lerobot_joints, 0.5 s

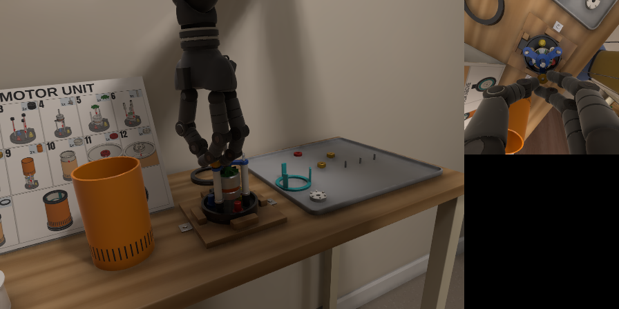R joints 96 19 -118 123 -65 -9 4, 544 -13 136, 0 0 -100, -99 -12 0, 0, tips 0 -15 174, 15 18 177, -15 -4 172. Torso joints 897. Base. Camera 163 308 307, 68 -66 -32, -71 -70 -7
{"j1.pos": 95.8, "j2.pos": 19.1, "j3.pos": -118.0, "j4.pos": 122.6, "j5.pos": -65.2, "j6.pos": -9.0, "j7.pos": 3.5, "grip.pos": 0, "thumb_x.pos": 0.0, "thumb_y.pos": -15.3, "thumb_z.pos": 173.9, "index_x.pos": 15.2, "index_y.pos": 17.8, "index_z.pos": 177.4, "middle_x.pos": -15.2, "middle_y.pos": -4.1, "middle_z.pos": 172.1, "t1.pos": 896.9, "forward.pos": 0.0, "left.pos": 0.0, "turn_left.pos": 0.0}

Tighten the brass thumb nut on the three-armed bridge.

{"j1.pos": 92.3, "j2.pos": 20.7, "j3.pos": -113.7, "j4.pos": 121.7, "j5.pos": -69.7, "j6.pos": -10.1, "j7.pos": 55.6, "grip.pos": 0, "thumb_x.pos": 0.0, "thumb_y.pos": -7.7, "thumb_z.pos": 171.5, "index_x.pos": 15.2, "index_y.pos": 5.7, "index_z.pos": 173.9, "middle_x.pos": -15.2, "middle_y.pos": -2.1, "middle_z.pos": 173.7, "t1.pos": 898.8, "forward.pos": 0.0, "left.pos": 0.0, "turn_left.pos": 0.0}
